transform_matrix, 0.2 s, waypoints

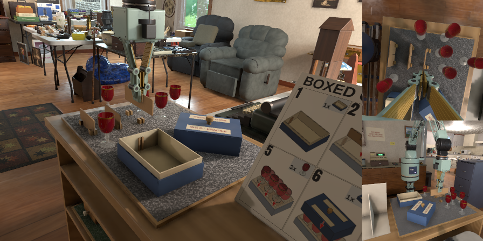R 923 -72 918, 1 0 -100, 100 -3 1, 1. Base. Camera 514 -716 1169, 62 68 -40, 76 -65 7
matrix: 0.029 1.000 0.012 0.923 1.000 -0.029 -0.003 -0.072 -0.002 0.012 -1.000 0.918; gripper: 0.001
base: 0.000 0.000 0.000

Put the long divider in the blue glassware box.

matrix: 0.033 0.999 -0.003 0.889 0.999 -0.033 -0.003 -0.174 -0.003 -0.003 -1.000 0.928; gripper: 0.000
